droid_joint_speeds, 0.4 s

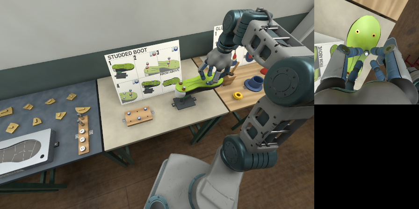R joints 12 -41 9 93 -1 78 -167, 537 150 1015, 0 0 -100, -95 -31 0, 37, tips 0 -27 158, 29 0 158, 0 28 158, -30 0 158. Torso joints 535. Base. Head 25 57. Camera 3 193 1493, 49 23 -84, 43 -90 0

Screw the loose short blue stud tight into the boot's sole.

[0.00, 0.00, 0.00, 0.00, 0.00, 0.00, 0.00, 0.85, 0.000, 0.013, -0.005, -0.023, 0.000, -0.007, 0.000, -0.027, -0.007, 0.016, 0.000, -0.007, 0.000, 0.000, 0.000, 0.000, 0.00, 0.00]
